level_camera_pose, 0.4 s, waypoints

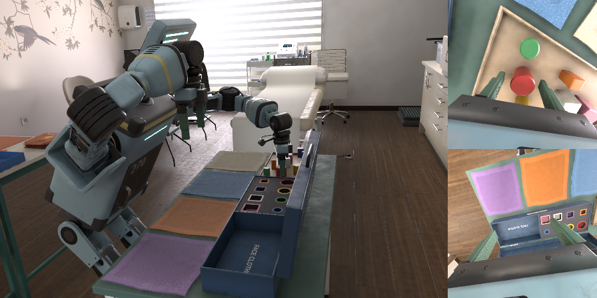R -104 287 1049, 0 100 0, 29 0 96, 110. L 205 617 1513, 0 100 0, 3 0 100, 71. Base. Camera 654, -2 32 95, 100 7 0
R474572512500600500529500596110 L551654628500600500503500600071 B500500500

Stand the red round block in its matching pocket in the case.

L551654628500600500503500600061
